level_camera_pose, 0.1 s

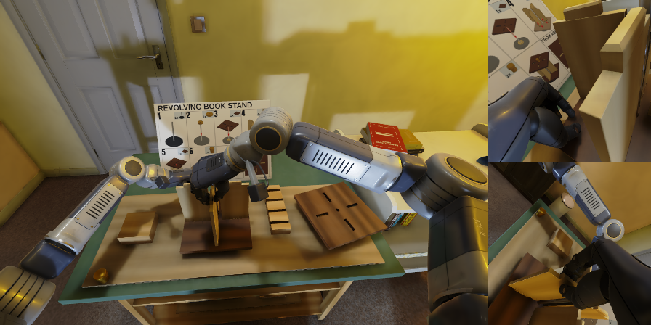R -79 399 341, -7 98 19, -100 -6 -5, 2, tips 14 37 124, 23 53 125, 6 55 125, -10 43 56, -22 42 51. L -143 542 472, 37 92 -9, -59 16 -79, 3, tips 15 -34 124, 16 -59 125, 6 -44 74, -10 -40 66, -21 -39 60. Base. Camera 605, 0 64 76, 100 0 0
R480600335493598519400494495002t500500500i500500500m500500500r500500500l500500500 L464636368537592491441516421003t500500500i500500500m500500500r500500500l500500500 B500500500

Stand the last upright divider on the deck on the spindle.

R480601335493598519400494495000t503522491i497487494m500491496 Lm500500501r500500501l499501500
